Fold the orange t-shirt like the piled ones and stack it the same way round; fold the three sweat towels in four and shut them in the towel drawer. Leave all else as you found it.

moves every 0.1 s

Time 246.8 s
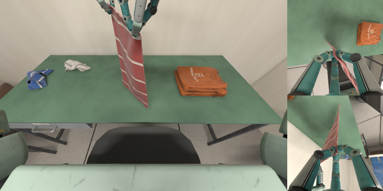C552 R493522324477592532413495451002t500497648i510507647m492508647e573491303 L465522377522595524585470544000t500511648i503495648m494495649e424495305 E500552

R467506492495515505500 L509507507500516504500
R468506493495515506500 L509507507500516504500
R469506493495516506500 L509506506501517504500
R471506493495516506500 L508505506501517504500
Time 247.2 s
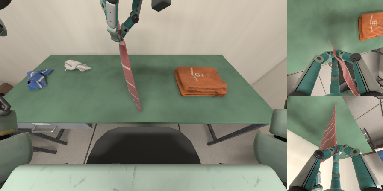C552 R482525322477592530406487468002t500497648i511507647m492508647e563491305 L468524380521596520592474528000t500511648i503495648m493495649e431497308 E500552

R473505494495516506500 L508505505501517504500
R476504494495516506500 L507505504500517504500
R480503495495516506500 L506504503500517504500
R485503495495515505500 L505503502500516504500
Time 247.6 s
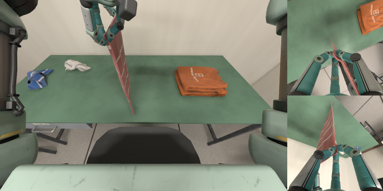C552 R474526321476593529403480486002t500497648i511506647m492508647e555492306 L470526382521597515597478509000t500511648i503495647m493496649e440499311 E500552

R491501496496510504500 L504502500501511503500
R496500497
R499499497499502501500
Lm541524456
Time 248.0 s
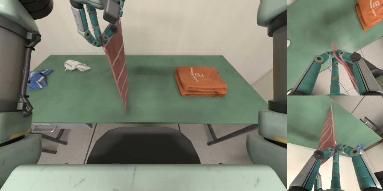C552 R471527320476593529403476496002t500497648i511506647m492508647e552493307 L471527382520597514598480499001t500511648i502495647m493496649e444500312 E500552

hold
hold
hold
hold
